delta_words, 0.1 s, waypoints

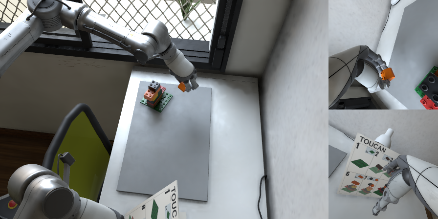R -118 734 184, 0 100 0, 94 0 -33, 104, tips 9 -10 133, 25 112 135, 7 113 135, -11 113 131. L 86 868 736, 22 95 23, -71 -1 70, 26, tips 15 -28 134, 26 -70 136, 7 -71 135, -11 -43 68. Base. Camera 1764, 1 81 58, 100 -1 0

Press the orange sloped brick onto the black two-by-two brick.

R right 1 down 1 tipaway 0 L left 41 up 22 near 11 tipnear 1 ccw 4 close 14t503468489i497517494m499514495r500500498 B501500500
